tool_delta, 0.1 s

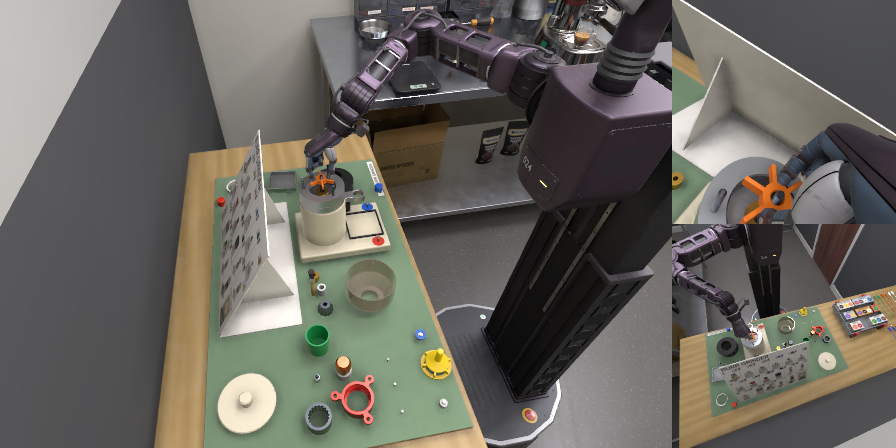R -49 636 754, 3 97 -23, -98 -1 -18, 12, tips 13 23 104, 13 56 105, 5 38 52, -8 35 47, -18 35 43. Base. Camera 1665, -2 73 69, 100 2 0

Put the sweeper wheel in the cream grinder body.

R499500506500500500488t501511497i501489497m500500500r500499500l500500500 B500500500
